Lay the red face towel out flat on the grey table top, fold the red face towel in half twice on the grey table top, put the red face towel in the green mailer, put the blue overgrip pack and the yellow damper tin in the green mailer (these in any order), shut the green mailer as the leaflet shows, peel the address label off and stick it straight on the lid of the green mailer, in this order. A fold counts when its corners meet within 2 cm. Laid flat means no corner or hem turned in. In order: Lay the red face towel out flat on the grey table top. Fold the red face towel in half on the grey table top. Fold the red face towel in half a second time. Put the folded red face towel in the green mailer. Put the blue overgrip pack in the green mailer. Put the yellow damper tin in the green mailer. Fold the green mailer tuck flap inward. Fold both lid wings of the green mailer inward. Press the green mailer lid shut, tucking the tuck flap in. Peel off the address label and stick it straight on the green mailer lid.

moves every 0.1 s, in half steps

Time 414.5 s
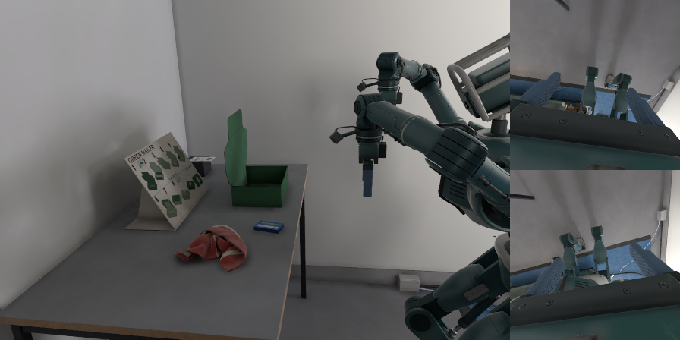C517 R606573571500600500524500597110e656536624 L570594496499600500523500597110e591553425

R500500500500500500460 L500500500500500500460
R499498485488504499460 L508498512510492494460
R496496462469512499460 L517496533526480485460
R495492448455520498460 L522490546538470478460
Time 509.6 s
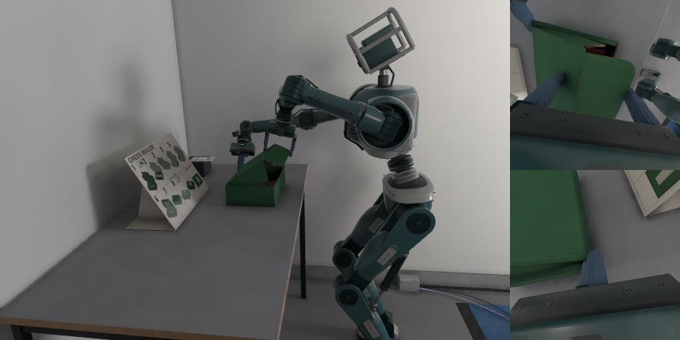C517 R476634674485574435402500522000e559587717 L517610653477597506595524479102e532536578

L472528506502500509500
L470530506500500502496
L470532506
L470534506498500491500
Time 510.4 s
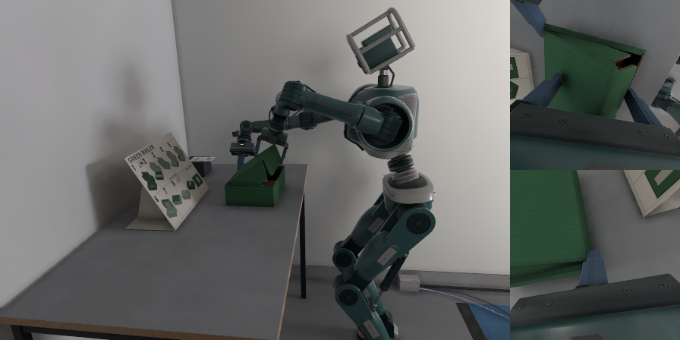C517 R476634674485574435403500522000e559587717 L507618656472596507594528479103e530542581

hold
hold
L502506498498500491500
hold
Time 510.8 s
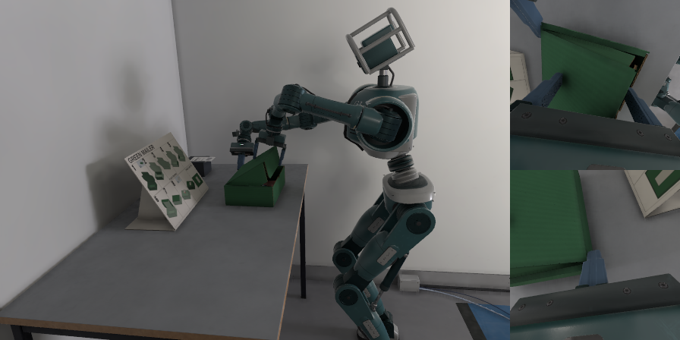C517 R476634674485574435402500522000e559587717 L506619656476597506595525479103e529544581

hold
hold
L500506498499500496490
L500510498498502491500
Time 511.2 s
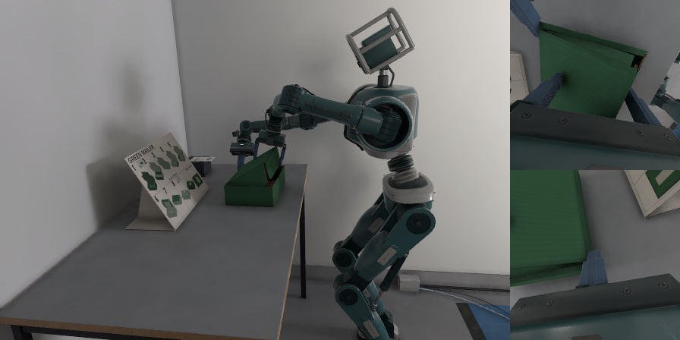C517 R476634674486574435402500522000e559587717 L506619656477597506595524479103e529544581

L500514498497504487500
L504518499497504487500
L504522499496502489497
L506526499498500489500
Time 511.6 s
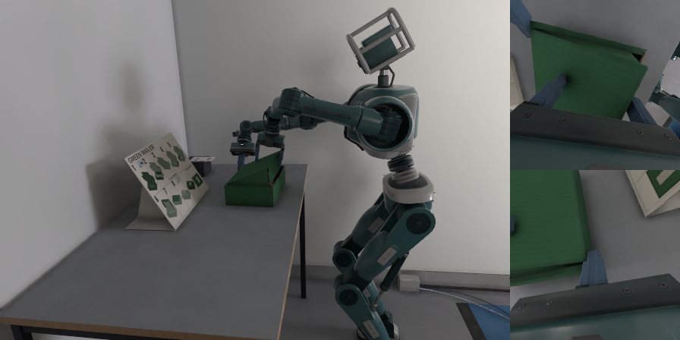C517 R476634674486574435402500522000e559587717 L507622655484599504596517477092e529547582

L506524499498500491500
L504516499
hold
hold
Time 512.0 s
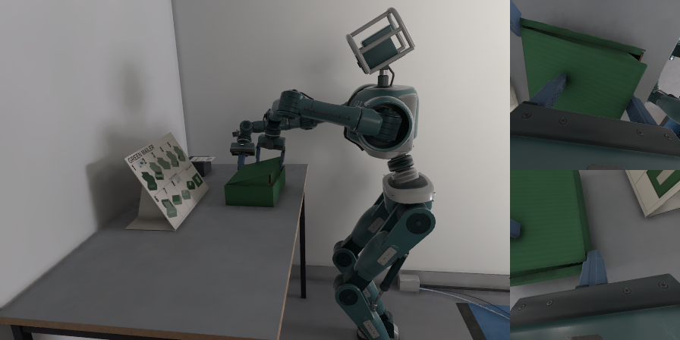C517 R476634674486574435402500522000e559587717 L508624655485599504596515477093e528548582

L500500500500500500500
hold
hold
hold
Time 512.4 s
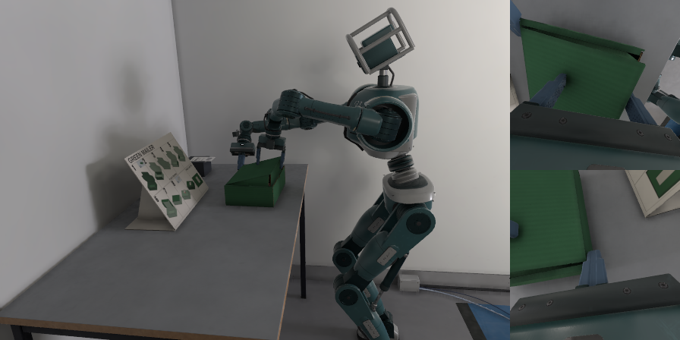C517 R476634674486574435402500522000e559587717 L508624655484599504596516477092e528548582

hold
L496506501499500496500
L496512499497502493500
hold
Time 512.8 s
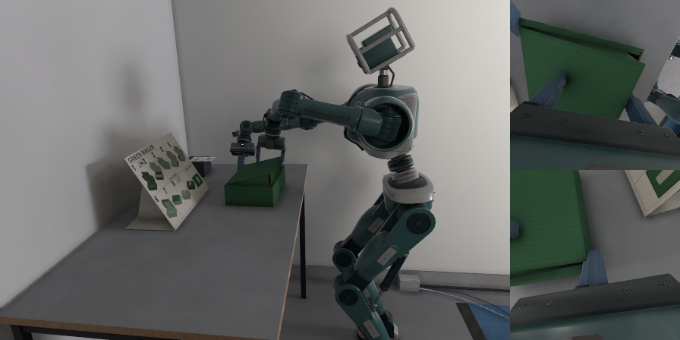C517 R476634674485574435402500522000e559587717 L508624655486599504596515477092e528549582

hold
hold
L504506499497500487506
L513508497495500478516
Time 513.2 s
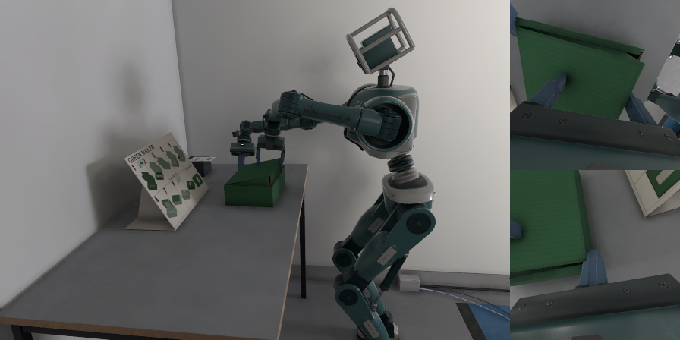C517 R476634674486574435402500522000e559587717 L508624655487599503596514476093e528550582

L517514496495500476500
L515518497495500478500
L511522496496500483500
L509526498497502487500
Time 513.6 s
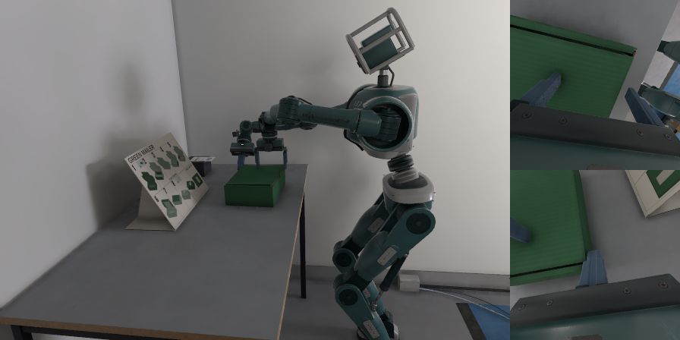C517 R476634674486574435402500522000e559587717 L511627654502600500597498476109e528554584

L506520499
L506514499
hold
hold
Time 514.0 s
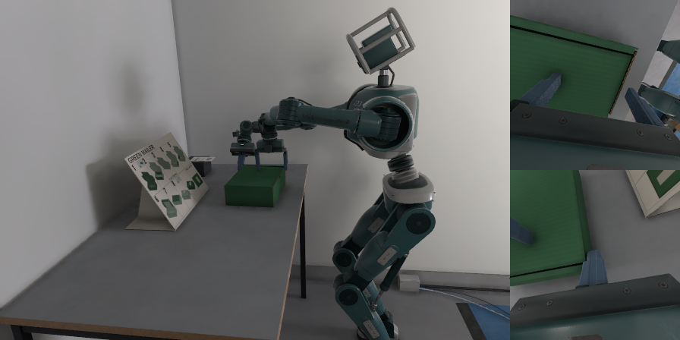C517 R476634673486574435402500522000e559587717 L511628654503600499597497476108e527555584

R498484528500502500500 L497478497499500496500
R495468556500504500524 L485446495498500498460e505468495
R494462564503506507500 L464432486500500500460
R493470558508506512500 L450442476500500500460
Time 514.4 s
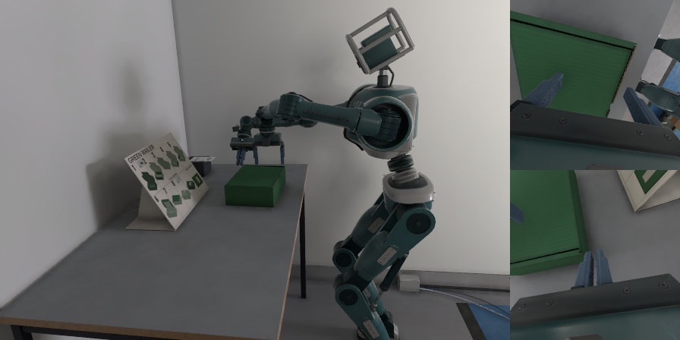C517 R476629683483575436403498524011e560585721 L507619653502600499597498476099e528550582

R486484552516508520500 L430456466500500500460
R481494547520512527500 L413466458502502502460
R478500542525514532500 L406470452502502502460
R477502540528514537500 L410474455500500502460
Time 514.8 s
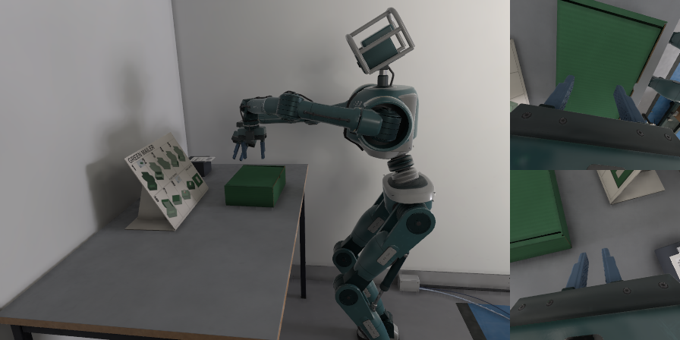C517 R472627693464578450408476530024e567584729 L490611644502600500597498475063e527550580

R477504538528514539500 L445484473500500502460
R477504540528516539500e536498533 L481494492500500502460
R477498540528516539500e531494527 L500500500500500502460
R479498538528514539500 L502500500500500502464
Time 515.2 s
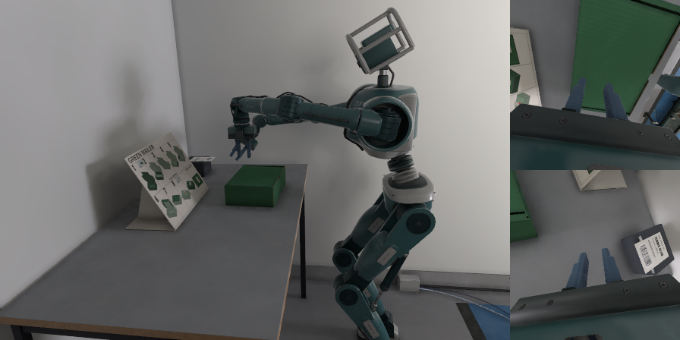C517 R467627702437572472423444531024e575584736 L483609640501600500597499476027e527551580

R479500538528514537500
R479500538528514537500
R479498536528514539500
R481496537530514540500
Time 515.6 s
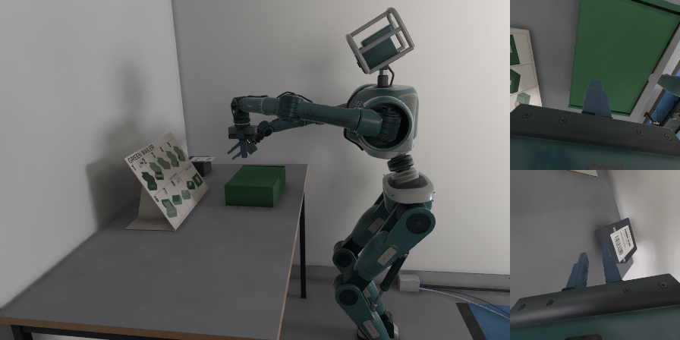C517 R463627710419558491442422525024e579588738 L483608640500600500597499475000e527551580

R481496539530516538500
R479494536528514537500
R472498535525512534500
R464504533520512529500
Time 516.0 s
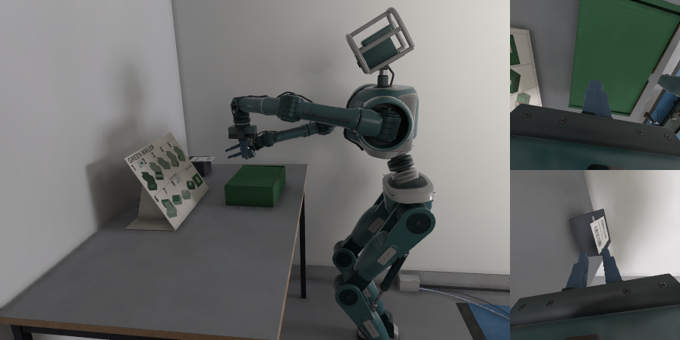C517 R457626718405530512471405509024e581600733 L483608640500600500597500475000e527551580

R452512524514508522500
R447518517509504514500
R465514510505502507500
hold
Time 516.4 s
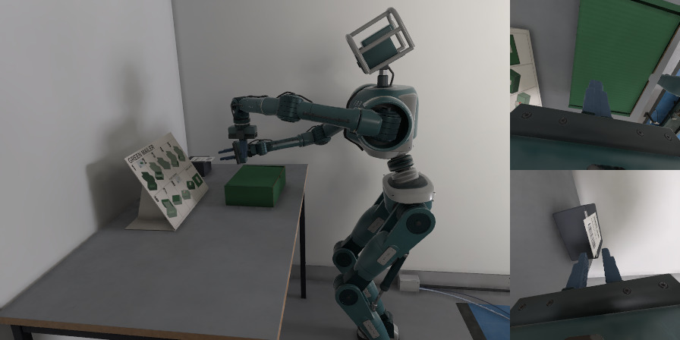C517 R448629722403518517482402503024e575608722 L483609640500600500597499476000e527551580

L500500500
hold
R498500500
hold
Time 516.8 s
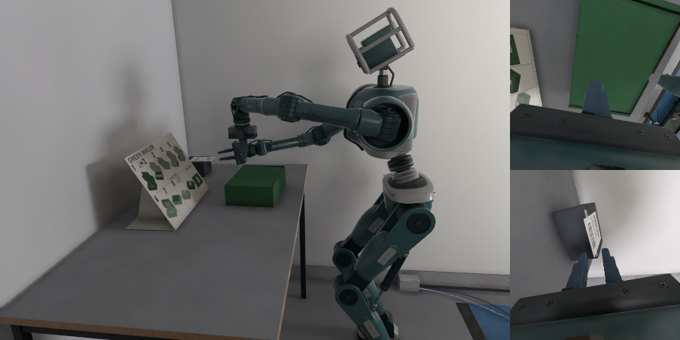C517 R448629722403518517482402503024e575609722 L483609640500600500597499475000e527551580

R489502495
R469508491
R456512488502500502500
R453510491
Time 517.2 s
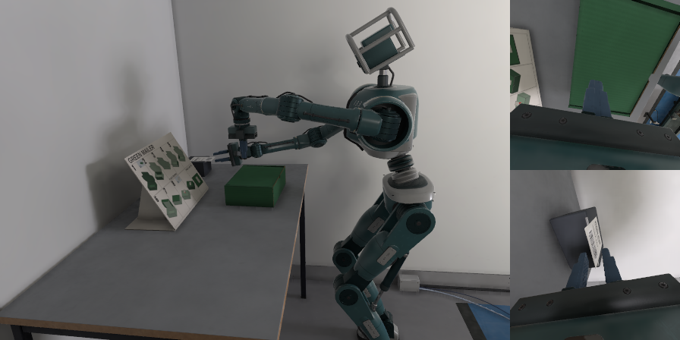C517 R441631720403517517484401503024e570609715 L483609640500600500597499475000e527551580

R468508497500498500500
R486502499
hold
hold
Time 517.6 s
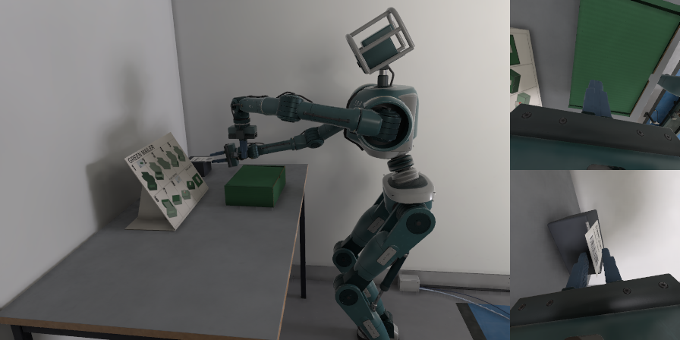C517 R438631720403517516484401503024e565608710 L483609640500600500597500475000e527551580

R500500502500502498492
hold
R500500500500500500500
R500500500500500500493
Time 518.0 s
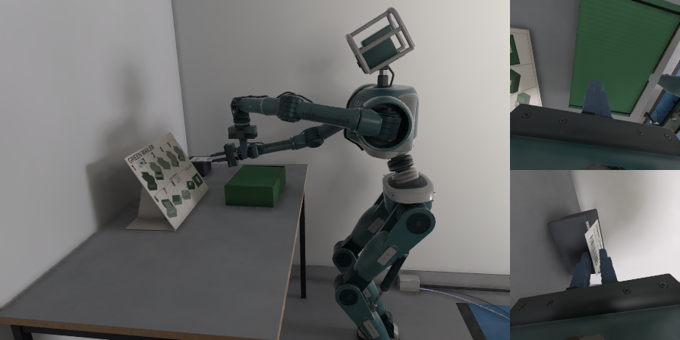C517 R437631720403517517483402503012e565608710 L483609640500600500597499475000e527551580

R500500500500500500500
R500500500500500500497
hold
R500500500500500500497
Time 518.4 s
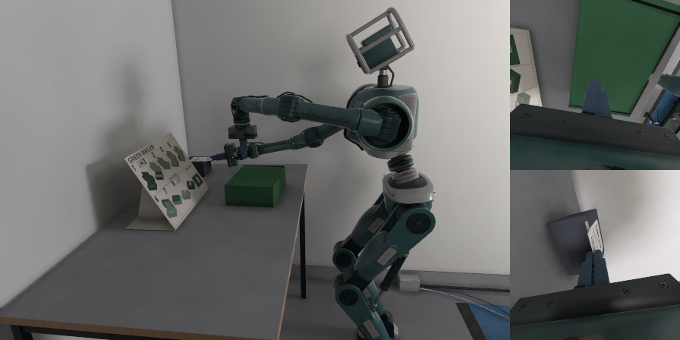C517 R437631721403517517483401503001e565608710 L483608640500600500597500475000e527551580

R500502500
hold
hold
R498482500502500509500
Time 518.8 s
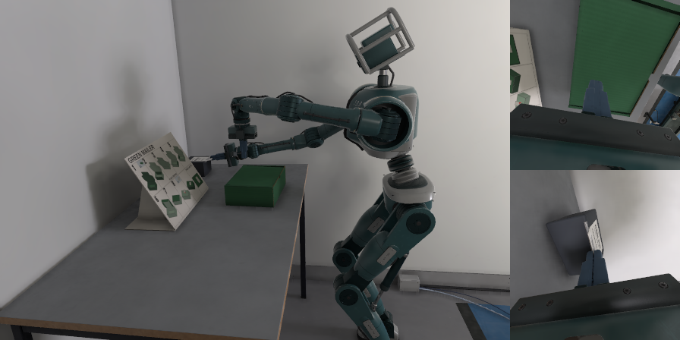C517 R437631721403517517484401503000e565608710 L483609640500600500597500475000e527551580

R498462500503500515500
R509448498503500515500
R524440495503500513500
R543442483
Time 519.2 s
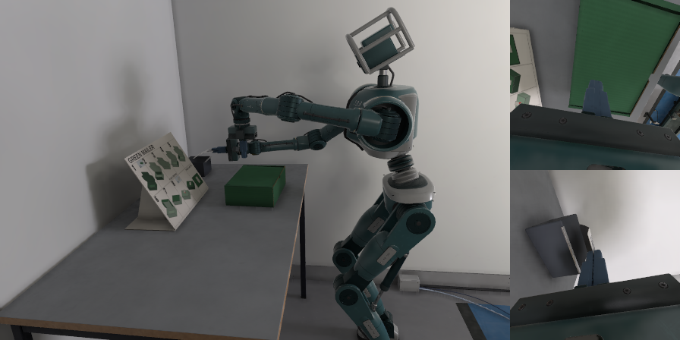C517 R441619720402505517495400501000e569611712 L483609640500600500597499475000e527551580

R561452467500500498500e549482581
R579470448497502493500e554486572
R590480436497504493500
R594484429499502494500
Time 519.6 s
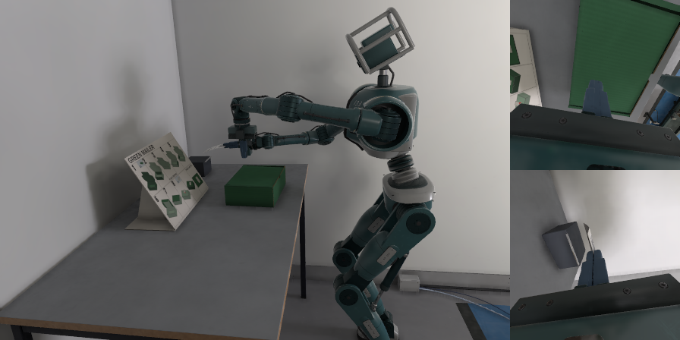C517 R456613710402509519491400502000e580609726 L483609640501600500597499475000e527551580

R594486427499502494500
R594486427499504494500
R596486428499504494500
R596486428499504496500
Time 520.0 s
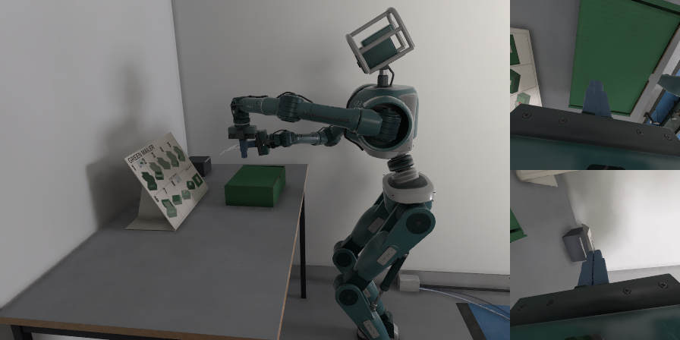C517 R479610692403515521485401503000e588612729 L483609640501600500597499475000e527551580

R594486427497504495500e512520491
R593486427497504495500e502522482
R587488425499504494500 Le502494502
R570494419499504494500
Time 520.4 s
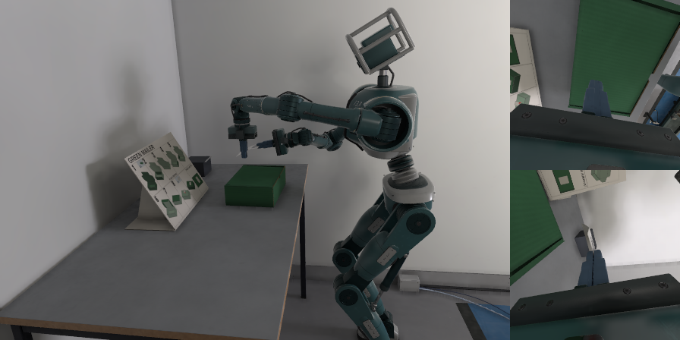C517 R499607676405520523481402504000e590617726 L483608640500600500597499476000e527551580

R551498411497504493500
R530506402498504491500
R515512397498502489500
R508514393496500489500
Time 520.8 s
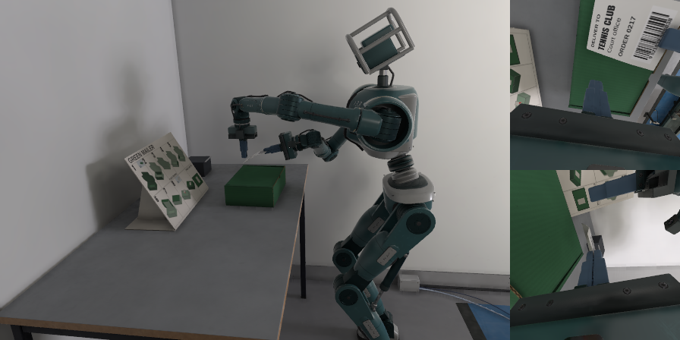C517 R505609654407527524474404506000e581625708 L483609640500600500597499475000e528550581

R505512398496500491500e460510407
R502508437
hold
R500500500
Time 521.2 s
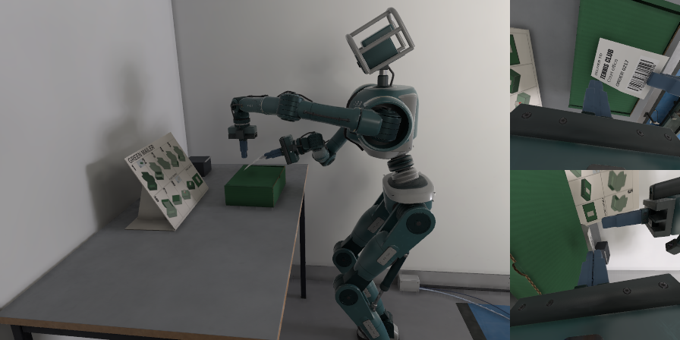C517 R505610643408530524471405507000e576626695 L483609640500600500597499475000e528550580

hold
R500502500500498498500 L502502502
R496512501 L507512516
R494522501498500498500 L514524528
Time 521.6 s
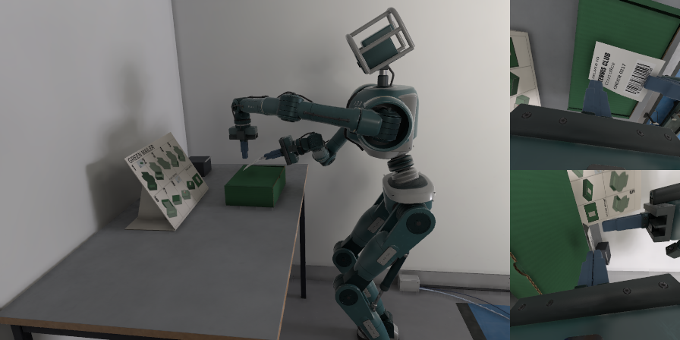C517 R505612643408531523470405507000e576626695 L484610643501600500597499475000e528551582

R496528501 L516530528
R500530500499500496500 L513530523502500500500
R505534497499500494500 L509532516
R509536496498500491500 L504534509
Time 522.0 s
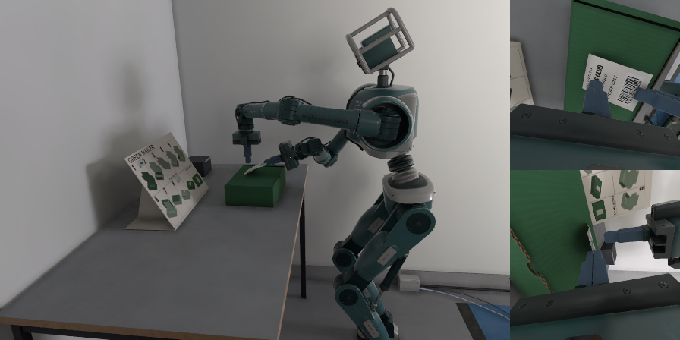C517 R505619643409534523467406508000e578628696 L486617647500600500597500475000e528555584

R511536496496500489500 L501536504
R511534496497500487500 L500532502
R509522498498500491500 L500520500
hold
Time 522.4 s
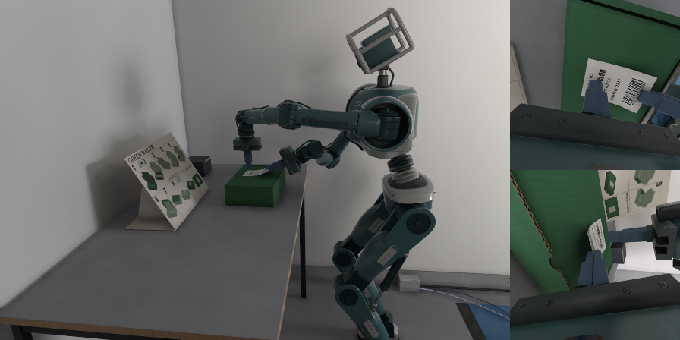C517 R507624642412541522460409510000e581630695 L486623647500600500597500475000e527558585

hold
hold
L500514500e502498502
L500530500e502506502
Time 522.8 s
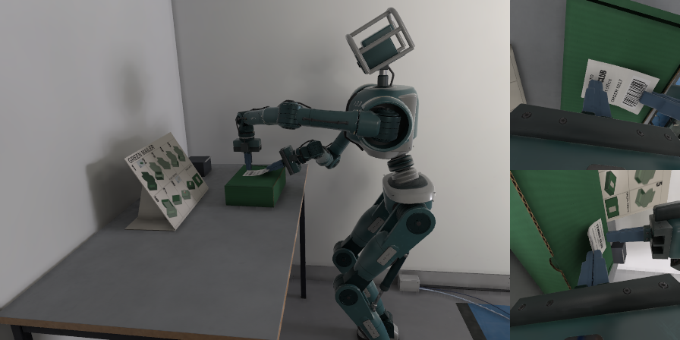C517 R507624642412541522460409510000e581630695 L486625647500600501597500475000e528558585

L502534500e499514506
L500528500e499514506
L500516500e499508504
Le498512500
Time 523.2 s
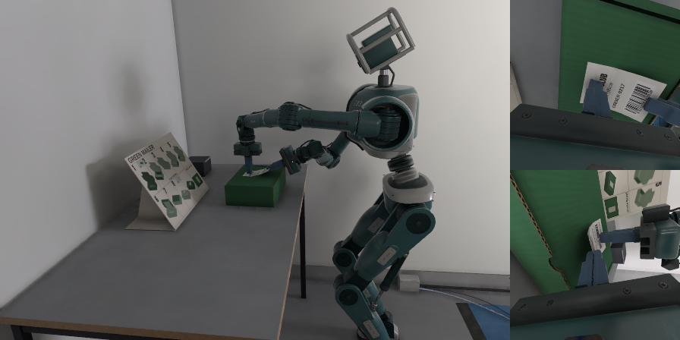C517 R507624642412541522460409510000e581630695 L486628647500600500597500475000e528560586

L500516500498500500500
hold
hold
R500500500500500500514
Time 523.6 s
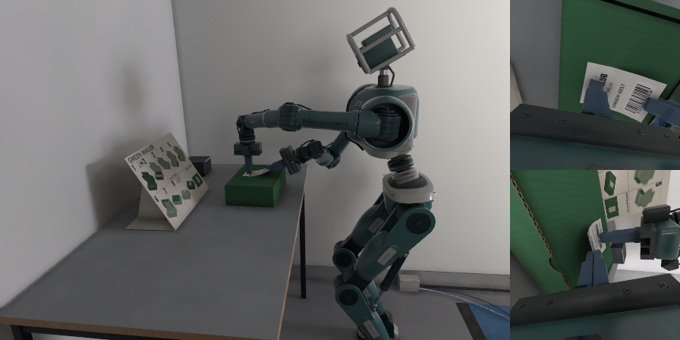C517 R507624642412541522460409510000e581630695 L486628647500600500597500476000e528560586

hold
hold
hold
R498500502500500498516
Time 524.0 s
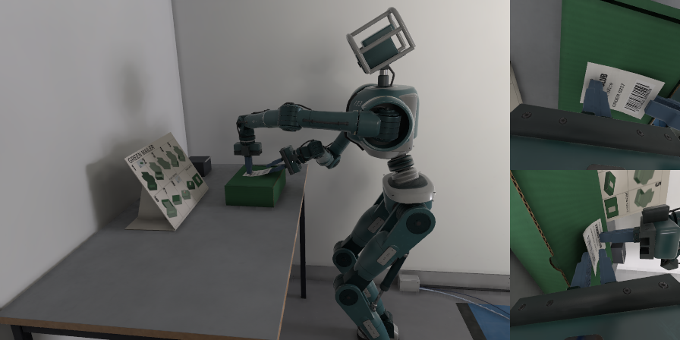C517 R507624642412541522460409510018e581630695 L486628647500600500597500476000e528560586

R496498501
R494494501
R493492503
R496490501500500500504
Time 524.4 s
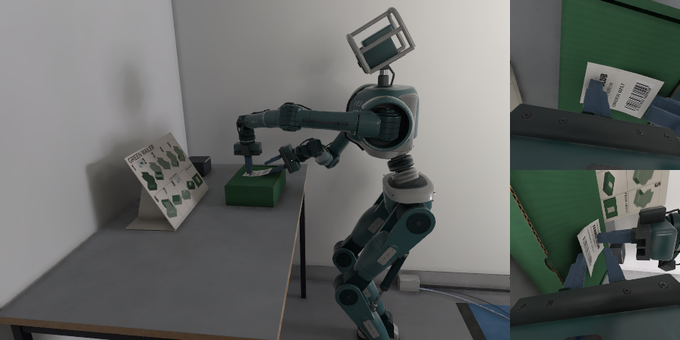C517 R507622642412541522460409510034e580629695 L486628647500600500597500476000e528560586

R511488498
R526488496
R532486493
R530486493
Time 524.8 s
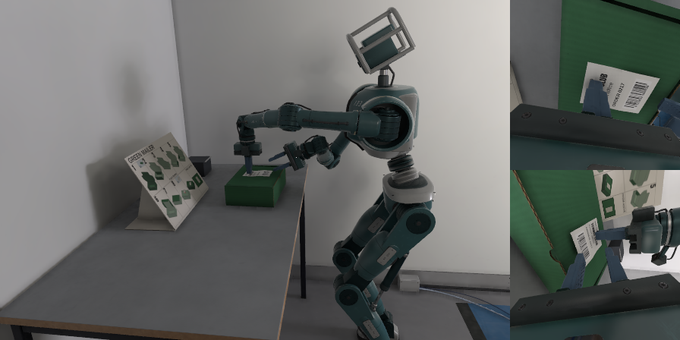C517 R512619641412541522460409510034e581630694 L486628647500600500597500476000e528560586

R518494494
hold
R498500502
hold
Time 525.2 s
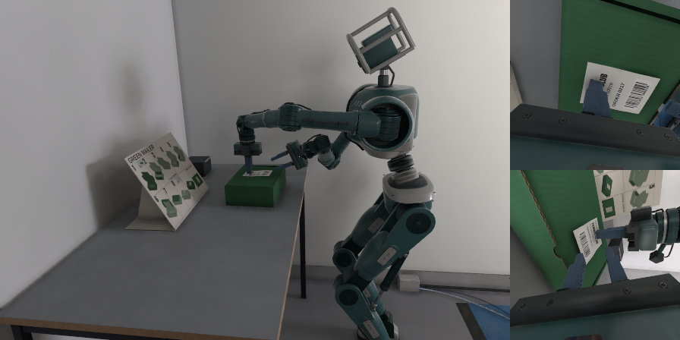C517 R514618640412541522460409510034e581630693 L486628647500600500597500476000e528560586

R498500508500502500500 L500512500
R502496544498506498500 L500492500
R508492582498512498516e515494553 L507472497
R504488599498514498500 L537470492
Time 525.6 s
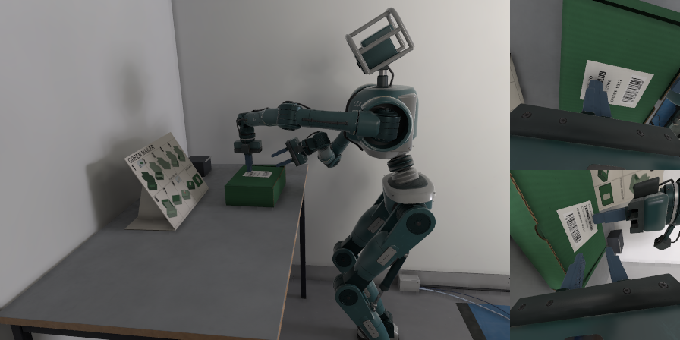C517 R515618650413542526459409512035e583630699 L487626647500600500597500475000e527559585

R494486599499516496500 L563490484
R478488596497516493500 L546520486e495484466
R467490593497516495500 L517538496e497508493
R464490596499516496500 L504530501e500512502
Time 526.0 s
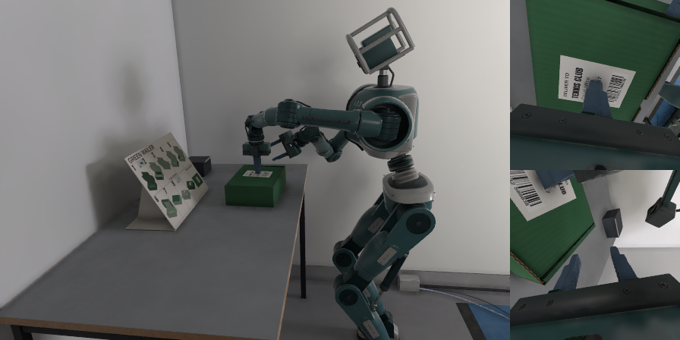C517 R510615673419547536458411520050e586626710 L496628645500600500597500476000e526556578

R468488595497516495500 L500508500e500504500
R474488597497516493500 L500488500
R482488598495516493500 L506470499
R490486600495516493500 L535470491
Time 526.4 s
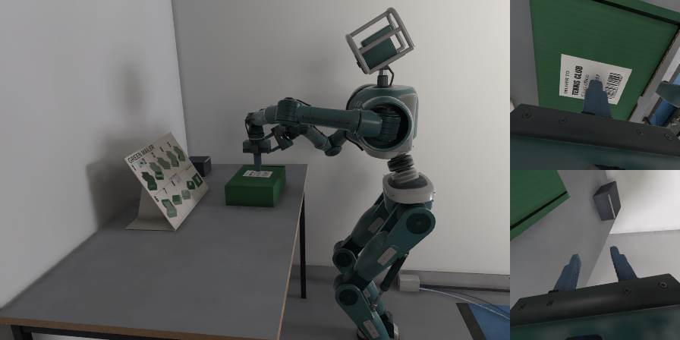C517 R505612695426552544456414527050e588622719 L497624645500600500597500476000e526555578

R495486595495516493500 L563492484
R497490559497512495500 L546520488
L517538496e498508498
L502530498e499508504
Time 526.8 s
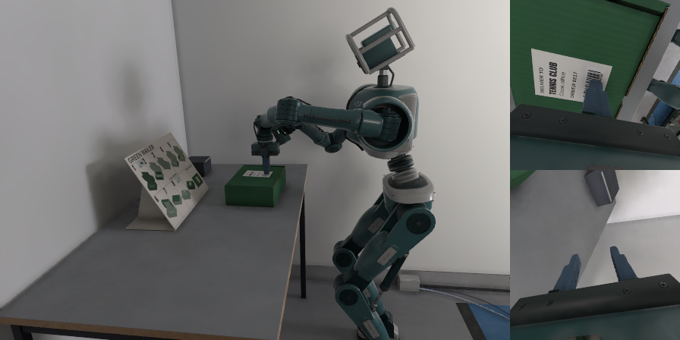C517 R505611705431555548455416532050e589619724 L505628643500600500597500476000e526553573

hold
R500502500
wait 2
R500500500
L500500500
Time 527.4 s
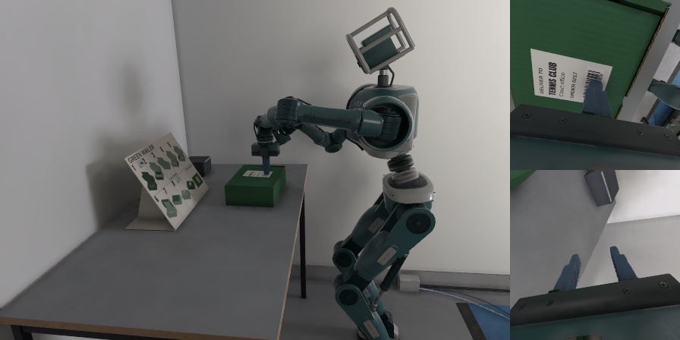C517 R505611705431555548456416532050e590619724 L505629643500600500597500476000e526553573

L497470493
L494434480500500500540
L488422460500500500540
L481434438500500500540e507462440
